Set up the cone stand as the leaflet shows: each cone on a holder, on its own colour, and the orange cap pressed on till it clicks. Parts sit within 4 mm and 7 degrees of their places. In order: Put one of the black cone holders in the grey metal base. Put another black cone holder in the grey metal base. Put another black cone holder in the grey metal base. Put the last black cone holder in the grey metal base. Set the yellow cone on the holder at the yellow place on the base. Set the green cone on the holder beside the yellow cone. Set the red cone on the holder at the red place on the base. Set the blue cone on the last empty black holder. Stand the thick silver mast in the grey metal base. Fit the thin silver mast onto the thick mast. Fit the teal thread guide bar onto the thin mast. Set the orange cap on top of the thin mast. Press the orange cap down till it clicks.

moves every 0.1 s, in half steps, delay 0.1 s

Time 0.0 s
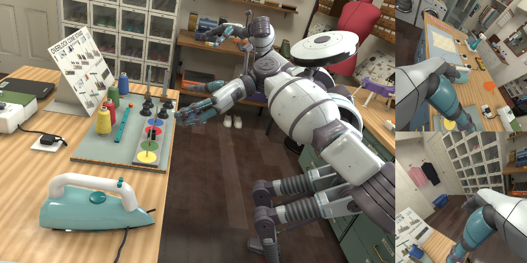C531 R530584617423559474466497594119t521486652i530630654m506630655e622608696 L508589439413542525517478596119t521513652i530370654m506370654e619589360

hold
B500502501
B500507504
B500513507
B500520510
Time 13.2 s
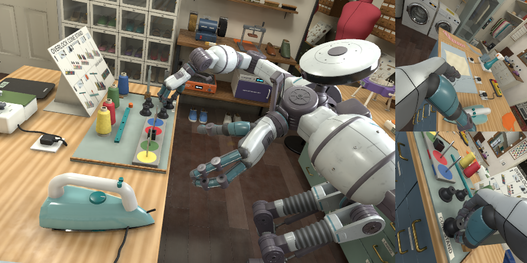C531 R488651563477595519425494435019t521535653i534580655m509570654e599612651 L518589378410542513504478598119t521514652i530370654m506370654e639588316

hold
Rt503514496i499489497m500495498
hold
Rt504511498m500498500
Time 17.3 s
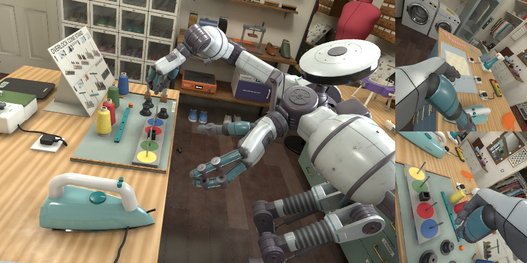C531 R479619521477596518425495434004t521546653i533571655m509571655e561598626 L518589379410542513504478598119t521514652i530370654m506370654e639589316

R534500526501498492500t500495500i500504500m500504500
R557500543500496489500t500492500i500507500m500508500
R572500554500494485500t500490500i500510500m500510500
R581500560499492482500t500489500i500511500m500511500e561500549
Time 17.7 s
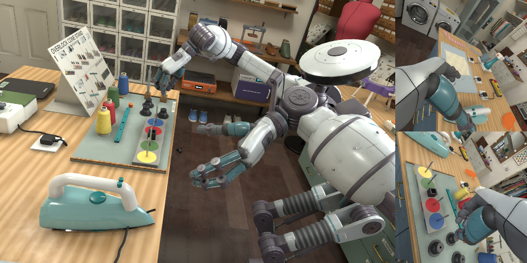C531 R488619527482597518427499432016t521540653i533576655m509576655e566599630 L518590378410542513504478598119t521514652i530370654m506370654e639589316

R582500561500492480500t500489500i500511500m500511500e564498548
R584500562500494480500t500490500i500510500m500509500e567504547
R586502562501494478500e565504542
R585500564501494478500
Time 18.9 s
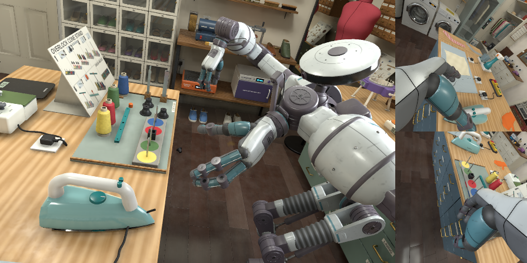C531 R536619560513598518440522423045t521525653i533591655m509590655e606603653 L518589379410542513504478598119t521514652i530370654m506370654e639589316

hold
hold
hold
Rt500499500i500502500
Rt500491502i498511502m499489493
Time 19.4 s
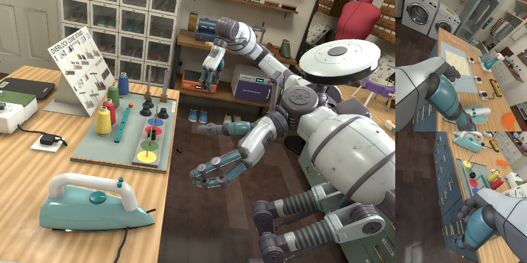C531 R537620560514597518441523423045t521525653i533591655m509590655e607603654 L518589378410542513504478598119t521514652i530370654m506370654e639589316

Rt500477502i495522502m498470472
Rt501469500i491530499m499468454
Rt501471497i491524497m501478452
Ri493515496m501492472
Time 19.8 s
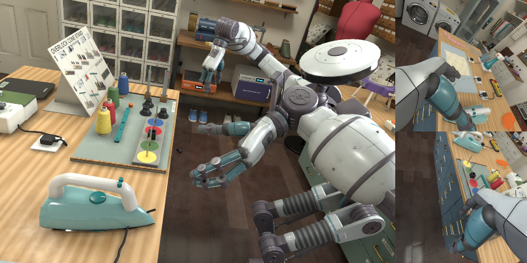C531 R537620560514597518440523423064t521503656i528614657m507561626e607603654 L518589379410542513504478598119t521514652i530370654m506370654e639588316

Rm501499486
Ri499503499m500500494
hold
Rm500500498
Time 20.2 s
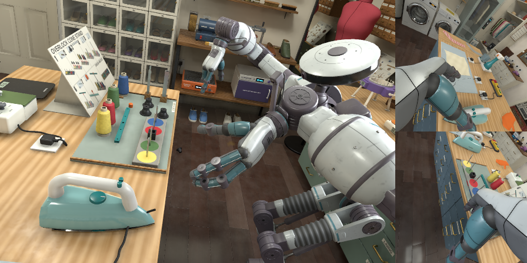C531 R536620560514597518440523423084t522487652i521629653m508554595e607603654 L518589379410542513504478598119t521514652i530370654m506370654e639588316

B500499500
B500497500
B500494500
B500492500
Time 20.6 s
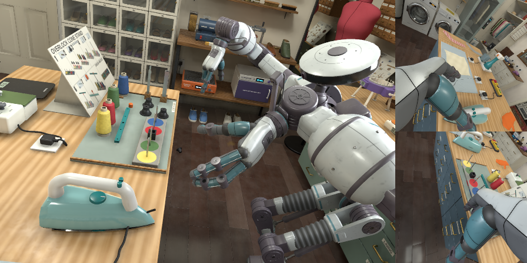C531 R536620561514597518441523423085t522486652i522629653m508554593e607603654 L518590379410542513504478598119t521514652i530370654m506370654e639589317

B500489500
B500486500
B500484500
B500482500
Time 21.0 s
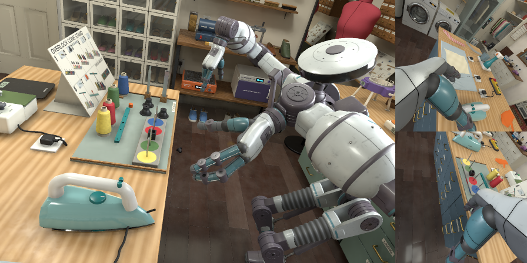C531 R536620566514597518441523423085t522486652i522629653m508554593e607603658 L518590384410542513504478598119t521514652i530370654m506370654e639589321

B500479500
B500477500
B500475499
B500473499
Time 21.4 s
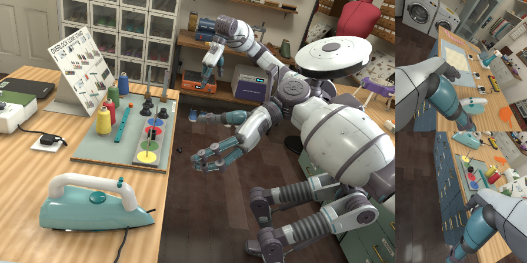C531 R537620575514597518440523423085t522486652i522629653m508554593e607603667 L518589393410542513504478598119t521514652i530370654m506370654e639589330

B500470500
B500468500
B500467500
B500466500
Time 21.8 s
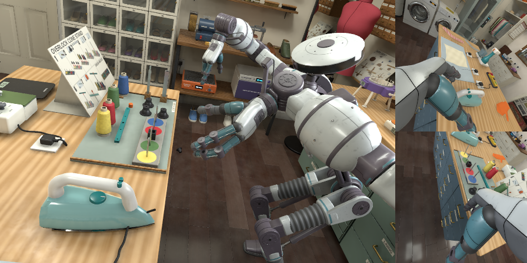C531 R537620588514597518440523423085t522486652i522629653m508554593e607603679 L518589406410542513504478598119t521514652i530370654m506370654e639589342

B500464500
B500463500
B500462500
B500461500
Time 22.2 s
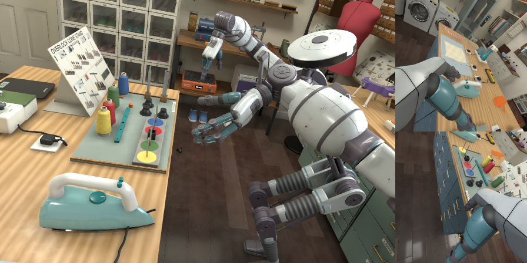C531 R537620603514597518440523423085t522486652i522629653m508554593e607603694 L518589421410542513504478598119t521514652i530370654m506370654e639589357

B500460499
B500459499
B500459500
B500459500
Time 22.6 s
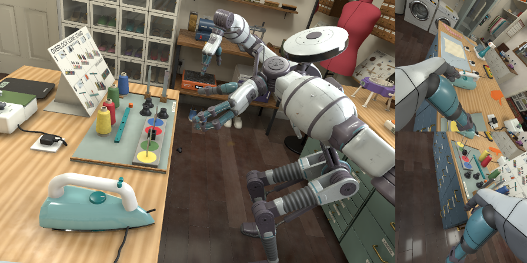C531 R537620621514597518440523423085t522486652i522629653m508554593e607603711 L518589439410542513504478598119t521514652i530370654m506370654e639589374

B500459500
B500458500
B500459500
B500459499
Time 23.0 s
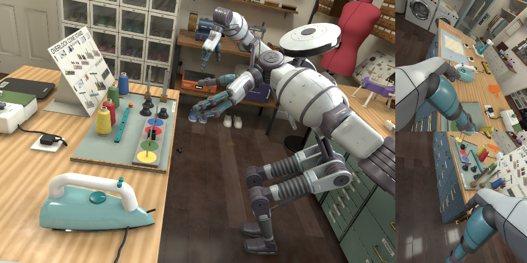C531 R537620638514597518440523423085t522486652i522629653m508554593e607603729 L518590456410542513504478598119t521514652i530370654m506370654e639589392

B500460499
B500461500
B500462500
B500463500
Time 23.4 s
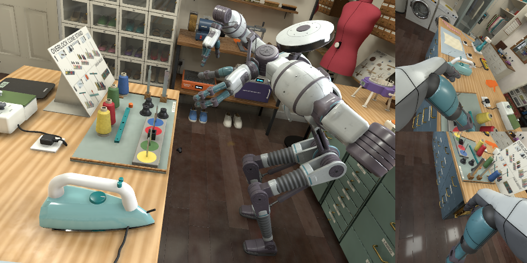C531 R537620655514597518440523423085t522486652i522629653m508554593e608603746 L518589473410542513504478598119t521514652i530370654m506370654e639589409

B500465500
B501466500
B501467500
B500469500
